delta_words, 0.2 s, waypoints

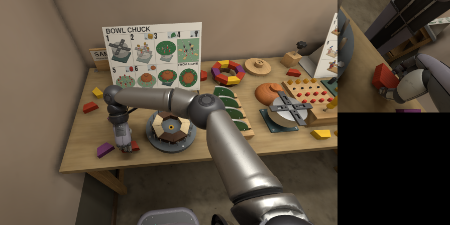R -145 560 246, 0 100 0, 15 0 -99, 16, tips 13 19 104, 13 58 105, 6 37 59, -8 34 53. Base. Head -6 54. Camera 1446, 0 81 58, 100 0 0

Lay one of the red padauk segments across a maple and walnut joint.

R right 20 up 40 away 30 cw 30 close 15t502517495i501483495m500500496r500500498 B500500500 E500500
